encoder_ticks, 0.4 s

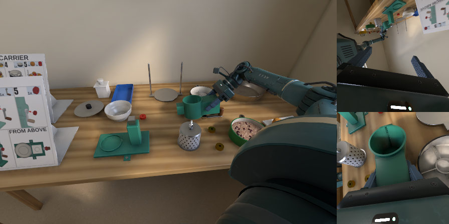R joints 37 78 -39 62 -55 81 -78, 445 -520 61, 30 61 -73, 81 -56 -14, 66. L joints 4 52 37 116 -50 89 -64, 341 299 294, 27 -94 -23, 90 16 41, 110. Torso joints 407. Base. Head -36 39. Camera 99 -50 466, 63 -46 -63, -59 -81 0
2465,2931,1601,2757,1427,2971,1162,66,2097,2641,2471,3371,1480,3059,1323,110,407,0,0,2048,1637,2492

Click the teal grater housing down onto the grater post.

2465,2938,1603,2769,1430,2970,1170,56,2096,2640,2472,3370,1481,3060,1323,110,407,0,0,2048,1638,2492
